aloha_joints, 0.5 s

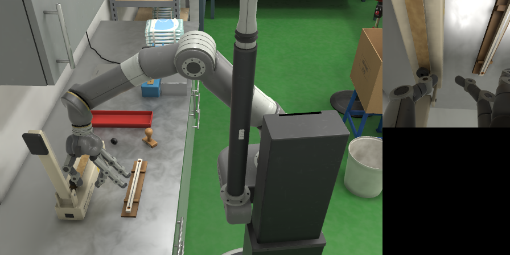R joints -89 36 -12 87 6 71 145, 85 612 1009, -26 4 -97, -15 -99 0, 38, tips 0 -31 176, 30 122 159, 0 30 178, -30 122 159. Torso joints 775. Base. Camera -863 333 1980, 77 -5 -63, -8 -100 -2
[-1.557, 0.623, -0.205, 1.525, 0.100, 1.239, 2.533, 0.25, 0.000, -0.031, 0.176, 0.030, 0.122, 0.159, 0.000, 0.030, 0.178, -0.030, 0.122, 0.159, 0.775, 0.000, 0.000, 0.000]

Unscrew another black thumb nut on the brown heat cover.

[-1.506, 0.707, -0.207, 1.380, 0.067, 1.330, 2.486, 0.26, 0.000, -0.032, 0.176, 0.030, 0.126, 0.155, 0.000, 0.030, 0.178, -0.030, 0.126, 0.155, 0.775, 0.000, 0.000, 0.000]
